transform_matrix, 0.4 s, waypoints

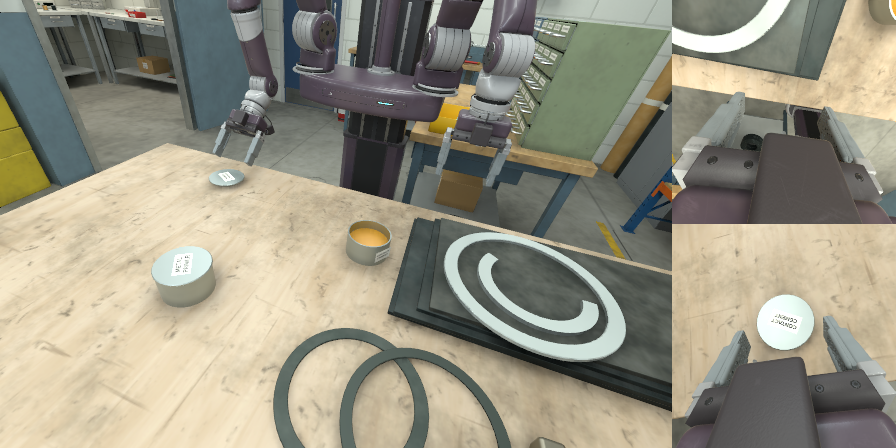R 386 -279 58, 72 -5 -70, -5 -100 1, 94. L 379 307 151, 0 0 -100, 0 -100 0, 94. Camera 1042 234 434, -77 -23 -59, -35 93 8
right matrix: 0.696 -0.053 0.716 0.386 -0.029 -0.999 -0.045 -0.279 0.717 0.010 -0.697 0.058; gripper: 0.094
left matrix: 1.000 0.000 -0.001 0.379 0.000 -1.000 -0.004 0.307 -0.001 0.004 -1.000 0.151; gripper: 0.094

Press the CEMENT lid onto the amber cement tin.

right matrix: 0.696 -0.066 0.715 0.390 -0.048 -0.998 -0.046 -0.280 0.717 -0.002 -0.697 0.039
left matrix: 1.000 0.000 -0.001 0.379 0.000 -1.000 0.000 0.307 -0.001 0.000 -1.000 0.151
